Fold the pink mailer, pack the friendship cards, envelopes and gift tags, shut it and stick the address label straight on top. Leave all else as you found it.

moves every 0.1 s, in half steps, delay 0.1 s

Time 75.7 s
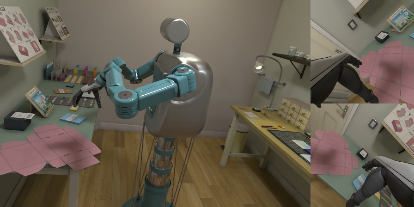C520 R432628608500600500401500483096t515488623i521606624m504606625e482610674 L434619533500600500599500517096t515512623i521394624m504394625e486586470

hold
B501497503
B502490510
B504480519
B507470529
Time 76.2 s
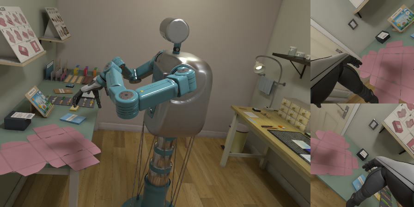C520 R430628608500600500402500481096t515488623i521606624m504606625e480610675 L434619533500600500598500519096t515512623i521394624m504394625e487586471

B510461538
B512453546
B514446552
B515441557
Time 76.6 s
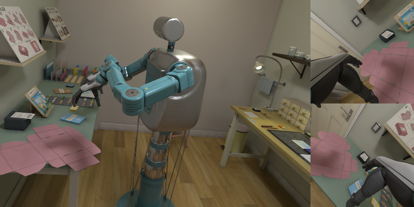C520 R419628611500600500405500469096t515488623i521606624m504606625e462610682 L432619537500600500595500531096t515512623i521394624m504394625e492586480

B517438560
B518436563
B518435564
B517437563
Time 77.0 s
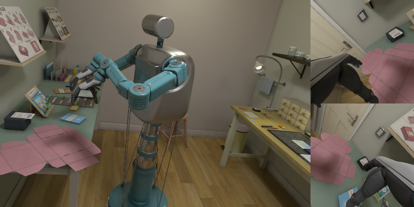C520 R401628612500600500412500452096t515488623i521606624m504606625e431610690 L428619542500600500588500548096t515512623i521394624m504394625e497586497

B516439560
B515443555
B514449550
B512456544
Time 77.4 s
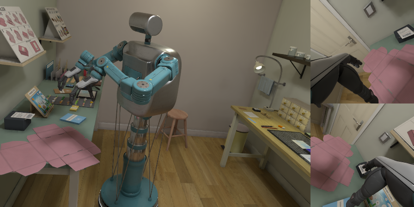C520 R384628611500600500422500437096t515488623i521606624m504606625e399610692 L423619546500600500578500563096t515512623i521394624m504394625e499586515

B509464536
B506472527
B504482518
B502492508
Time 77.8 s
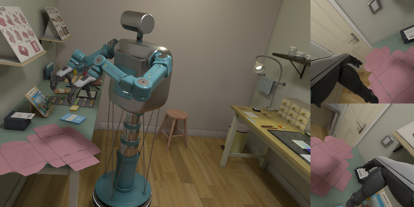C520 R375628608500600500429500430096t515488623i521606624m504606625e380610691 L420619548500600500571500570096t515512623i521394624m504394625e499586525

hold
hold
hold
hold
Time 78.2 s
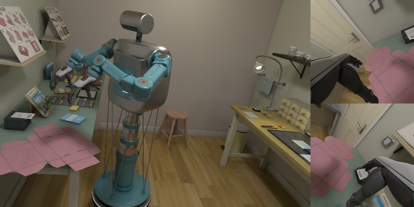C520 R375628607500600500429500429096t515488623i521606624m504606625e377610690 L420619547500600500571500571096t515512623i521394624m504394625e499586527

hold
hold
hold
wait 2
R500504500 L500504500e498512501
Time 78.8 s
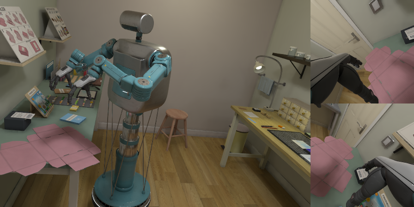C520 R375628607500600500429500429096t515488623i521606624m504606625e377610690 L420619547500600500571500571096t515512623i521394624m504394625e499586527

R500514500e503520498 L500514500e497532505
R500526500e505536496 L500528500e495552507
R499538498e503548495 L499538498e495564507
R500548500e503554495 L499548498e494572505
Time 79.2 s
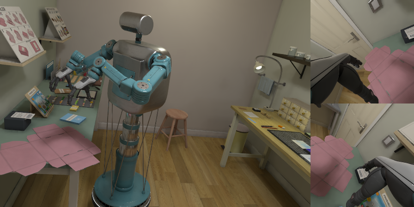C520 R375631607500600500429500429096t515488623i521606624m504606625e378614690 L420622547500600500571500571096t515512623i521394624m504394625e498592527

R500554500e506558498 L500554500e495576507
R500552500e503556498 L500552500e494572505
R500548500500500500500e502552496 L500550500e494566502
R500546500e499550496 L500546500e493562501
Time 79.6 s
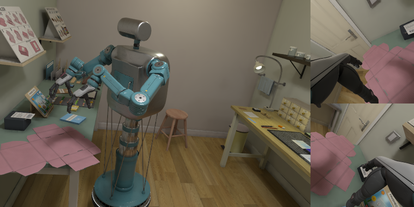C520 R375642607500600500429500429096t515488623i521606624m504606625e379626690 L420633547500600500571500571096t515512623i521394624m504394625e497608529

R500546500e498550494 L500544500502500499500e491560502
R500544500e498552494 L500544500e490560500
R500544500e498552494 L500544500e490560500
R499544498e498552494 L500546500e491562502
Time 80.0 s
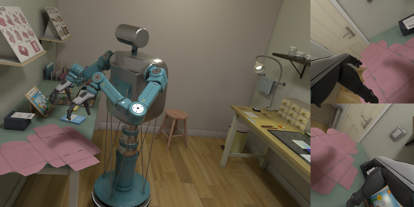C520 R375652607500600500429500429096t515488623i521606624m504606625e378637689 L420643547501600501571499571096t515512623i521394624m504394625e496621529

R500544500e498550494 L500544500e491560502
R500544500e498550494 L500544500e490558500
R500546500e498550494 L500544500e490560500
R500542500e497550492 L500542500e490560500
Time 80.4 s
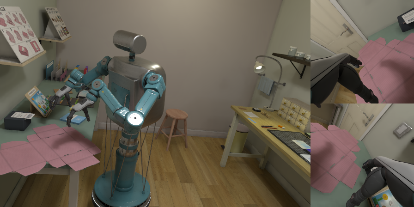C520 R374661607500600500429500429096t515488623i521606624m504606625e378647688 L420653547501600501571499571096t515512623i521394624m504394625e494634529

R500540500e497550492 L500542500e488560502
R500542500e498550491 L500542500e488562502
R502544499e499552493 L500544500e488564504
R500540500e500552490 L500540500e489556499
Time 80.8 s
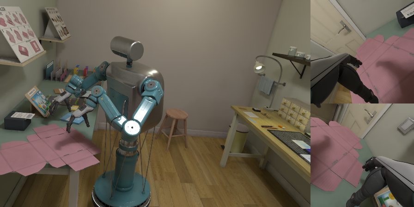C520 R374670607500600500429500429096t515488623i521606624m504606625e377658687 L420662547501600501571499571096t515512623i521394624m504394625e492647529

R500532500e503558482 L501532502e486542488
R500524500e504550479 L501520502498500501500e486524486
R499512498 Le491508489
hold
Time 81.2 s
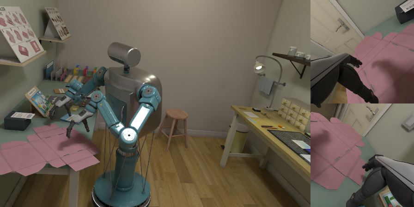C520 R375677607500600500429500429096t515488623i521606624m504606625e378670684 L420669547500600501571499571096t515512623i521394624m504394625e489656527

hold
hold
hold
hold
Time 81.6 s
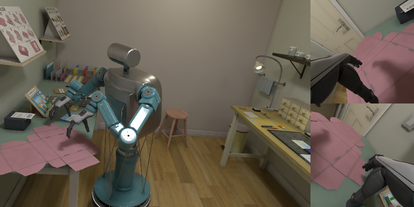C520 R374677607500600500429500429096t515488623i521606624m504606625e378670683 L420668548500600500571500571096t515512623i521394624m504394625e489656527

Li499500500m500504500
Li498500500m500524497
Li496500500m501550480
Li495500500m502555456
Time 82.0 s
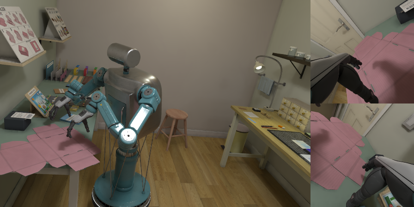C520 R374678607500600500429500429096t515488623i521606624m504606625e378670683 L420669547500600500571500571095t515512623i520394624m504410624e489656527

Lm501534457
Lm501512473
Lm501503492
Lm501501495
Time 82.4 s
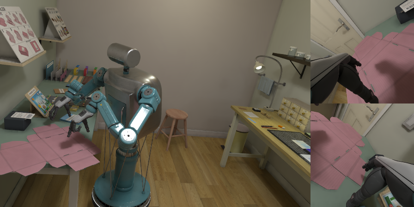C520 R374678607500600500429500429096t515488623i521606624m504606625e378670683 L420669547500600500571500571071t515512623i515396624m506455579e489656527

hold
Ri499500500m500496500 Lm500500497
Ri497500500m500476497
Ri496500500m501449480
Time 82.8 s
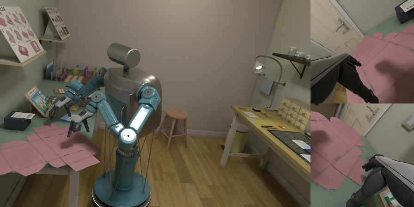C520 R374678607500600500429500429096t515488623i521606624m504603625e378670683 L420669547500600500571500571071t515512623i515396624m506456575e489656527

Ri495500500m502445456
Rm502466457
Rm501488473
hold
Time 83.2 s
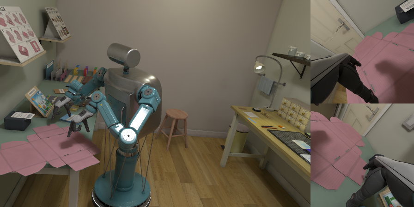C520 R374678607500600500429500429072t515488623i515605624m506545582e378670683 L420669547500600500571500571071t515512623i515396624m506456575e489656527

Rm500499495
hold
hold
hold
R499500498500498500500i500498501 L499502498500502500500i500502500
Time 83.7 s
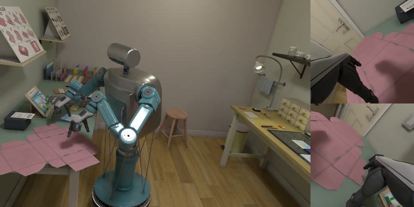C520 R374678607500600500429500429072t515488623i515605624m506544575e378670683 L420669547500600500571500571071t515512623i515396624m506456575e489656527

R492502486499484498500t500506502i500489502 L496506485498516501500t500494501i500507501e528488483
R485504471497470500500t500511501i500483499 L495510471500530503500t500489502i500512501e551484474
R481506464496462501500t500511501i500486497 L494512464501536504500t500488501e560486475
R480506462496462501500t500511499i500490490 L495514465501536504500t500489499i500505498
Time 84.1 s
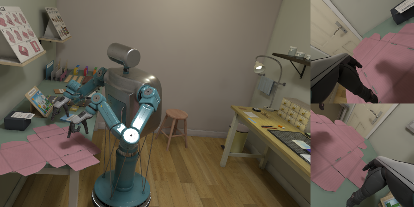C520 R373678604501600499437500422061t515493625i515594626m506544575e377669684 L419670545499600500578501563061t515507624i515405627m506456575e494654524

R479506463494462499500t500509496i501490484 L495514465501536504500t500490493i500506490
R479504463494462499500t500511489i501489486 L494512464499536506500t500489486i500510484
R479504463494462499500t500512483i500497492 L494512464499538506500t500489484i500510484
R480506465494462499500t500510486i500497498 L494514464501538504500t501490488i500504492
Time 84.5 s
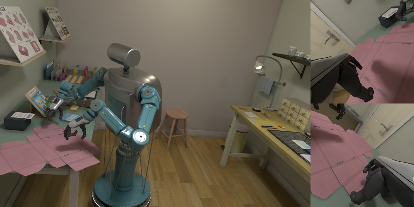C520 R368679596501600496462497408038t516508620i516578609m506544575e374666684 L418672537496600501592503540039t516491618i516418617m506456575e505652521

R480506465496462501500t500504498i501496499m500500499 L494512464501536504500t500494494i500503496
R480506462496460501500t500506504i502489497m500500497 L494512464499536506500t499499500i500501500
R480506462496460498500t500502498i500500501m500500499 L494512464499538506500t500493498i501509496m500500497
R479504463496462498500t500505496i500497500m500500499 L494514464501538504500t500499499i500501499m500500499
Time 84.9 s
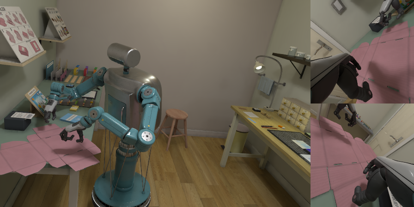C520 R364680588502600494489494401026t516517611i517572606m506544574e371664680 L416675530494600502599506514027t516482607i516423608m506456575e512650519

R480504465496462501500t500495497i499505502m500500501 L494512464498536504500
R481506464496462501500t500498498i499503500m500500501 L494512464498536504500m500500501
R480506462496462501500 L494514464498538504500i500499501m500500501
R480506462494462499500 L493514465501538504500
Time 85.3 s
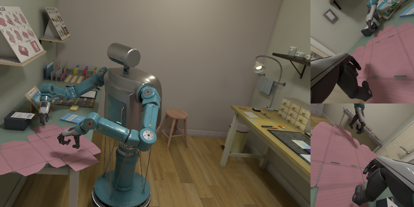C520 R360681581505600492517491402026t516517608i516574608m506544574e368661672 L415678522491600504599509487025t516481606i516425607m506456573e512648518

R479504463494462499500 L494512464501536504500
R480504465496462501500 L494512464498536504500
R479506463496460501500 L494512464498538504500
R479506463496462501500 L493514465498538504500
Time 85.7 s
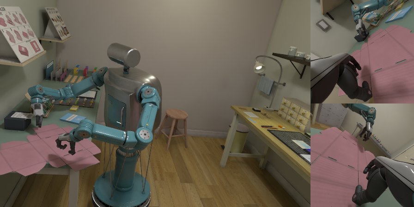C520 R355682573508599490544488411026t516518606i516575607m506544574e366657659 L413680514490599507591512461025t516481606i516425608m506456574e506648518

R479508463496462501500 L491516463498538504500
R480510465496464501500 L494520467498536504500
R484524474498472501500 L496528475500526503500
R490536485498484501500 L499536486500514503500
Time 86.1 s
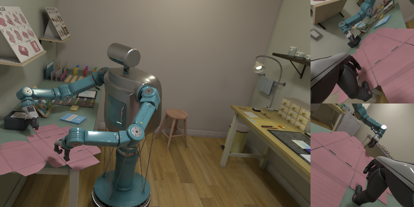C520 R351684565511599489567485427026t516518606i516575607m506544574e366648643 L412684507489599510577515438025t516481606i516425608m506456574e495645519

R495528494 L501526494500506500500
hold
R498500501501500502500
L500502500
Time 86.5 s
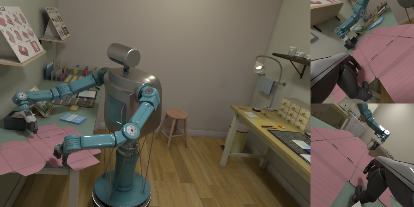C520 R350689563511599489572484432026t516518606i516575607m506544574e368645637 L411689506489599511572516433025t516481606i516425608m506456574e490645520

R500502500 L499504498
R499514498 L499514498
R499524498 L499522498
R499530498 L499530498
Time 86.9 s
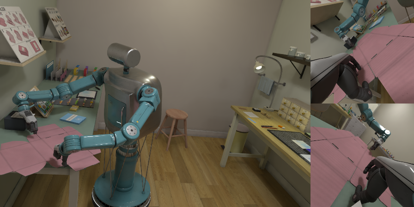C520 R350690563511599490572485432026t516518606i516575607m506544574e368645636 L411690505489599511572516433025t516481606i516425608m506456574e490646521

R500528497 L500528497
R502518499 L502518499
Rt500501500
R500510500
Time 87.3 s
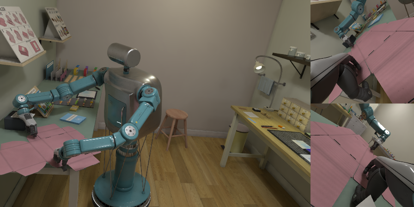C520 R349694563511599490572485432026t516518606i516575607m506544574e369645635 L411695505489599511572516433025t516481606i516425608m506456574e488647522

hold
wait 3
Rt499499501 L499502498
hold
hold
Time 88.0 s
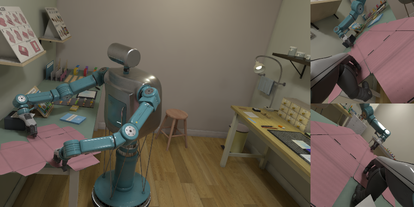C520 R349694563510599490572486432026t517519606i516575607m506544574e369645635 L411695505489599511572516433025t516481606i516425608m506456574e489647522

R503508498499498498500 L497500500
R505506496 L494498502
R511506491 L489498509
R517504486 L484498512
R514502489 L487496510
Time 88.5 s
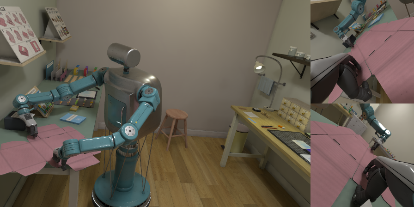C520 R350694561510599490573486433026t516518606i516575607m506544574e369645634 L410695506489599511572516433025t516481606i516425608m506456574e488647522

R508496494 L495490504
R506486495 L495480504
R506474495498500497500t500502500 L494470505501500502500t500499500
R509462493494500492500 L491464507506500508500
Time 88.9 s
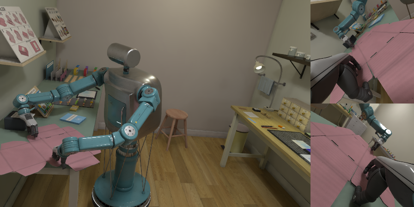C520 R351692561511599490573486433028t516516608i516575607m506544574e369646634 L409692507489599511573515433027t516483607i516425608m506456574e488647522

R513460490489500486500t500503498 L490462510511500514500
R517460486483500482500t500504498 L486460514514500517500t500498499e508498497
R523460481482500481500 L479460519518500519500t500497499
R531466475485500481500t499505498 L473468524517500518500
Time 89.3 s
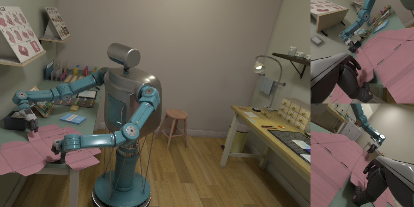C520 R353683559519596481570473434028t516516607i516575607m506544574e369645635 L407683509480596518571527435027t516483607i516425608m506456574e489646521

R536478469489500486500t500505498 L467478529513498513500
R542492459493508491500 L458490534508490507500
R543500455495518494500 L452494533504480505500
R545498457495524494500 L452494536503476508500
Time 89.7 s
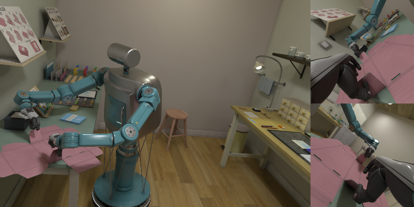C520 R360678552525593474565463434023t516521605i516575607m506544574e370647634 L399679515472593524572537441025t516481606i516425608m506456574e488647522

R545502457491528492500t500499501 L453500537506474511500
R539510459488528492500t500498501 L457510532507472512500
R532520467488526492500t500497501 L464520526508474514500
R518532481489522493500 L478534515507478512500e518534516
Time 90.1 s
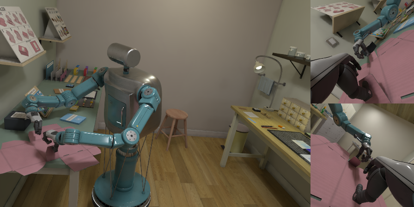C520 R368680542524590463549456425024t516520606i516575607m506544574e375657637 L390679522461590521579544457025t516481606i516425608m506456574e491654525

R502544493491516495500 L492546503505484509500
R497546500495510497500 L500546497501490504500t500501501
R498538501 L502538496
R498522501 L500524497
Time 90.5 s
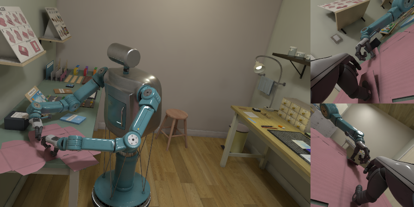C520 R370688541523587456540451423026t516518606i516575607m506544574e380665640 L388688523454587520580550466024t516480606i516425608m506456574e494660528

R498506501t501500500 L502508499
R497480505502492503500 L506482498498508497500t499502500
R492454509507482505500 L512456493497516492500
R479446522509478505500 L523448481495520491500
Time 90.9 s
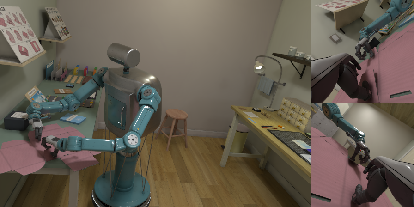C520 R369686541523588458543452423026t517519606i516575607m506544574e380664640 L388686523456588520580548463025t516481607i516425608m506456574e493660528

R469460535511478507500t499500500 L537460473494522489500t500501500
R461466541513480510500 L544464465493522485500
R460466542516480513500 L547464465491520482500
R464478557518482513500 L562478471488518482500
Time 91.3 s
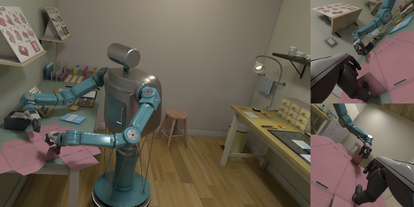C520 R362678549523592470557462427026t516519606i516575607m506544574e373655638 L397678517468592521577538449026t516482607i516425608m506456574e492652523

R471496572517484515500 L576498480486516483500
R476518586516488513500e475504556 L588518486488514484500t500499500
R481532592513490513500 L595532494490512485500
R485538596512490511500 L596538495492510486500e575502491
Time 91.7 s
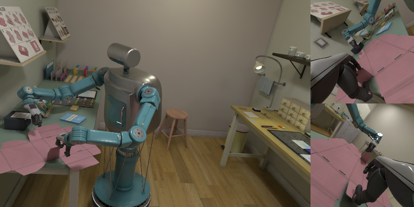C520 R356678566516597483568477430026t516519606i516575607m506544574e367651644 L414678512481597515574524437026t516482607i516425608m506456574e499647519

R487536590510490510500 L589536496490508487500
R491522556507494505500 L557522498
hold
R500502500
